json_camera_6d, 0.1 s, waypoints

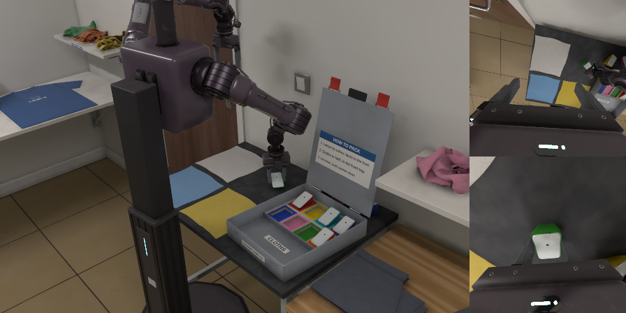R 179 97 2125, 6 88 48, 99 -10 5, 49. L -32 -401 2129, 6 88 48, 73 28 -62, 110. Base. Camera 1137, -6 -88 -48
{"right": {"position": [0.179, 0.097, 2.125], "rotation": [-0.095, -0.471, 0.877, 0.993, -0.102, 0.053], "gripper": 0.049}, "left": {"position": [-0.032, -0.401, 2.129], "rotation": [0.679, -0.386, 0.625, 0.732, 0.284, -0.620], "gripper": 0.110}, "base": [0.000, 0.000, 0.000]}

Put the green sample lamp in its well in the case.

{"right": {"position": [0.178, 0.084, 2.118], "rotation": [-0.093, -0.468, 0.879, 0.994, -0.100, 0.052], "gripper": 0.046}, "left": {"position": [-0.032, -0.401, 2.130], "rotation": [0.679, -0.387, 0.624, 0.732, 0.284, -0.620], "gripper": 0.110}, "base": [0.000, 0.000, 0.000]}
